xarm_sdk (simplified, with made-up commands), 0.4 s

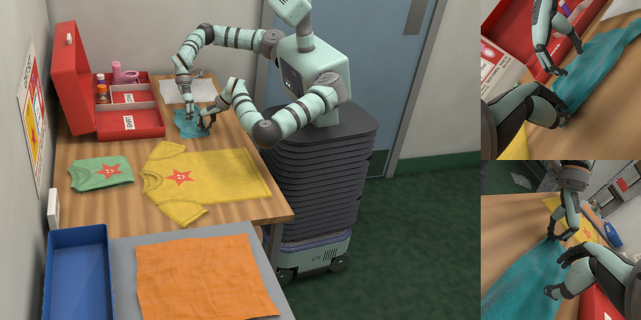R 537 -86 822, 0 -1 -100, 12 99 -1, 45, tips 12 11 104, 18 68 105, 3 68 105. L 492 9 801, 0 0 -100, -97 26 0, 0, tips 13 -36 102, 18 -47 105, 3 -45 104. Base. Camera 985 1469 1671, -34 -77 -55, -93 36 7
right.set_servo_cartesian([537.3, -85.8, 822.1, -179.6, 0.2, 172.8])
right.set_gripper_position(473)
right.move_thumb(12.2, 10.7, 104.3)
right.move_index(18.0, 68.3, 105.0)
right.move_middle(3.4, 67.9, 105.4)
left.set_servo_cartesian([492.1, 8.9, 800.6, -179.9, -0.1, -105.1])
left.set_gripper_position(0)
left.move_thumb(12.9, -36.1, 102.5)
left.move_index(17.6, -46.8, 104.9)
left.move_middle(3.1, -45.3, 103.8)
base.move(0.0, 0.0, 0.0)

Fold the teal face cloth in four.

right.set_servo_cartesian([526.5, -85.3, 812.7, -179.6, -0.2, 172.9])
right.set_gripper_position(472)
right.move_thumb(12.3, 10.5, 104.3)
right.move_index(17.9, 68.5, 105.0)
right.move_middle(3.4, 67.6, 105.4)
left.set_servo_cartesian([492.5, 8.9, 800.1, -179.9, -0.1, -105.1])
left.move_thumb(14.3, -43.5, 99.6)
left.move_index(17.0, -39.0, 101.9)
left.move_middle(3.3, -43.8, 103.0)
